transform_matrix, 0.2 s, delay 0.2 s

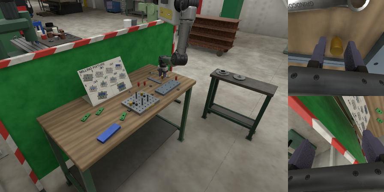R 513 -150 1552, 0 0 -100, 0 100 0, 94. L 71 -24 921, 0 0 -100, -44 90 0, 38. Base. Camera 812 1341 1739, -30 -77 -57, -93 37 -1
right matrix: -1.000 0.000 0.000 0.513 0.000 1.000 -0.001 -0.150 0.000 -0.001 -1.000 1.552; gripper: 0.094
left matrix: -0.897 -0.441 0.002 0.071 -0.441 0.897 0.002 -0.024 -0.003 0.001 -1.000 0.921; gripper: 0.038
base: 0.000 0.000 0.000

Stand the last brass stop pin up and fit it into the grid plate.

left matrix: -0.897 -0.442 0.002 0.071 -0.442 0.897 0.002 -0.024 -0.002 0.001 -1.000 0.921; gripper: 0.000
